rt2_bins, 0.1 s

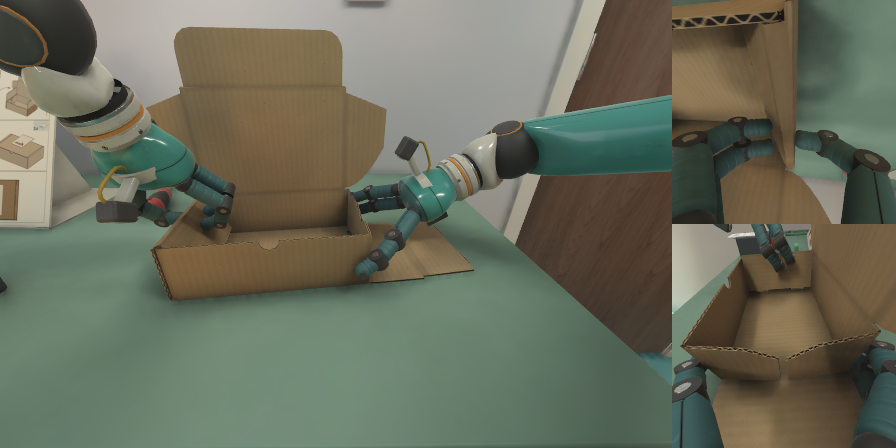R 519 -71 30, 1 88 -47, 100 -1 0, 126, tips 0 -87 138, 12 83 140, -12 82 142. L 538 139 50, 45 -12 -88, 10 99 -8, 19, tips 0 18 127, 12 -19 129, -12 -17 129. Base. Head -7 28. Camera 194 -11 219, 88 -10 -47, -12 -99 0

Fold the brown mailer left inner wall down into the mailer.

0 128 128 128 128 128 128 0 128 128 128 128 128 128 128 128 128 129 128 126 132 114 129 227 128 127 128 128 128 128 128 128 128 128 128 128 128 128
